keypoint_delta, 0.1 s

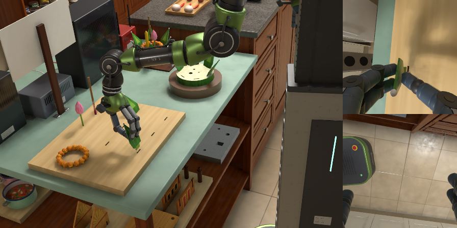R 440 708 1621, 0 100 0, 20 0 98, 126, tips 0 -75 146, 12 74 147, -12 74 147. L -188 815 1142, 39 77 -50, -73 59 34, 3, tips 0 10 145, 12 -11 146, -12 -10 147. Base. Camera 896, -4 55 84, 100 7 0

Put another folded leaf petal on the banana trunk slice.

R500500500500500500500500500 L500496500503497499497503502t500488494i500509496m500510496 B500500500
